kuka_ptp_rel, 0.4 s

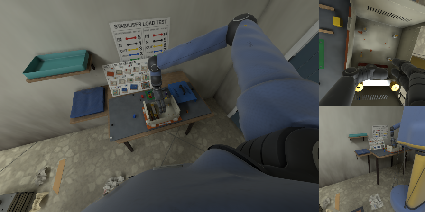R joints 95 35 -117 110 -70 4 -23, 637 -182 879, -16 -2 -99, -98 -11 17, 22, tips 0 22 142, 15 65 178, -15 67 178. Torso joints 779. Base. Head -17 53. Camera 129 -28 1587, 58 -18 -80, -30 -96 0

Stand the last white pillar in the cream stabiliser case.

PTP_REL {A1 0.78, A2 0.19, A3 0.49, A4 0.60, A5 -0.68, A6 0.68, A7 0.40}
SET_thumb({thumb_x 0.0, thumb_y -0.2, thumb_z -2.4})
